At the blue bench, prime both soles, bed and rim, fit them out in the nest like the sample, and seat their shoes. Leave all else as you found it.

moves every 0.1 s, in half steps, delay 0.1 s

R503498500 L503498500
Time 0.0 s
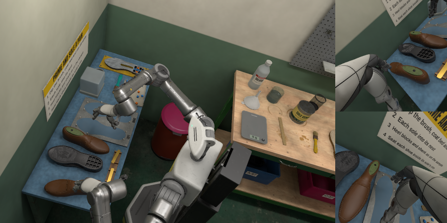C550 R491827477500600500411500546104t509490633i525612635m507613635r489613631e555786542 L490818375500600500589500454104t509510633i525388635m506387635r489387631e529811291

R503496500 L503496500
R503492500e499496499 L503492500e500492500
R503484500e500488500 L504484502e500486500
R504478502e500482500 L504478502e500478500
R503472503e497476500 L503472500e500474500
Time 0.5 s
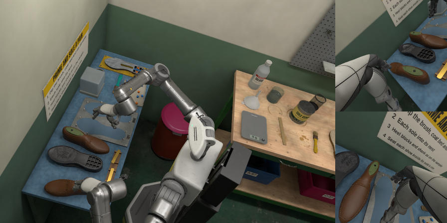C550 R491824477500600500411500546104t509490633i525612635m507613635r489613631e555783542 L490815375500600500589500454104t509510633i525388635m506387635r489387631e529809291

R501466501e497470500 L501466501e500468500
R503462500e499464499 L501460501e500462500
R503456500e499462499 L503456500e500458500
R503448500e499456499 L504448502e499452501
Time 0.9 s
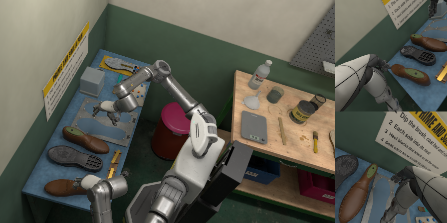C550 R491817477500600500411500546104t509490633i525612635m507613635r489613631e555775542 L490808375500600500589500454104t509510633i525388635m506387635r489387631e529800291

R503450500e499454499 L504448502e499452501
R504452502e499456499 L503450500e500452500
R503452503e500456500 L503452500e500454500
R501456501e499458499 L504456502e500456500
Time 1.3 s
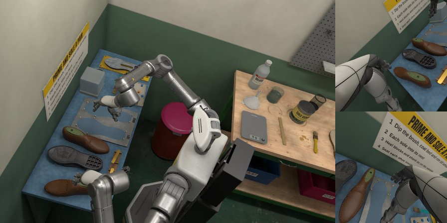C550 R491805477500600500411500546104t509490633i525612635m507613635r489613631e555765542 L490796375500600500589500454104t509510633i525388635m506387635r489387631e528790291

R503458500e499460499 L504458502e500458500
R503458500e499462499 L503458500e500458500
R504460502e499464499 L503460500e500460500
R504462502e497464500 L503462500e500462500
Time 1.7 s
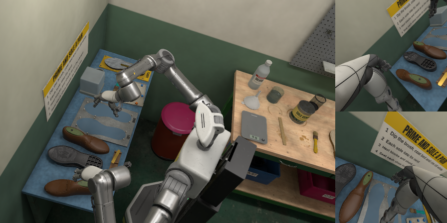C550 R491796477500600500411500546104t509490633i525612635m507613635r489613631e555756542 L490787375500600500589500454104t509510633i525388635m506387635r489387631e528781291

R503458500e497462500 L501458501e500460500
R503454500e499458499 L503454503e500454500
R503456500e499460499 L504456502e500458500
R504458502e499462499 L504458499e500462500
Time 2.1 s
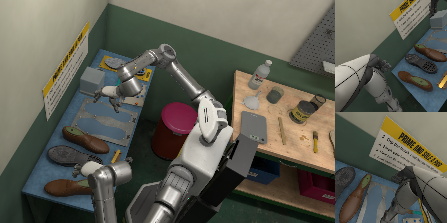C550 R491787477500600500411500546104t509490633i525612635m507613635r489613631e555747542 L490778375500600500589500454104t509510633i525388635m506387635r489387631e528772291

R504460502e499464499 L503458500e500462500
R501464501e499466499 L504462502e500462500
R501462501e499466499 L504462502e500462500
R503464500e497468500 L503464500e500464500
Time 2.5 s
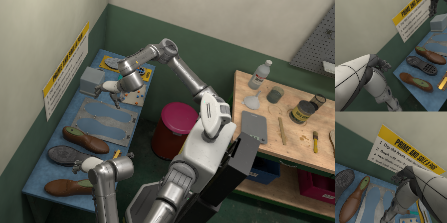C550 R490779477500600500411500546104t509490633i525612635m507613635r489613631e555739542 L490770375500600500589500454104t509510633i525388635m506387635r489387631e528764291

R504460502e497464500 L503460500e500460500
R504458502e499460499 L504458502e500458500
R504458502e499460499 L504458502e499458501
R503456500e499460499 L504456502e499458501
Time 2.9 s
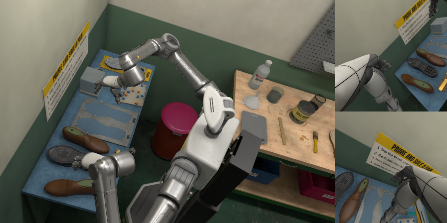C550 R491771477500600500411500546104t509490633i525612635m507613635r489613631e555730542 L490761375500600500589500454104t509510633i525388635m506387635r489387631e528755291

R503456500e499460499 L503456500e500458500
R503458500e499464499 L503458500e500460500
R504464502e497468500 L503462500e500464500
R504462502e497464500 L504460502e500460500
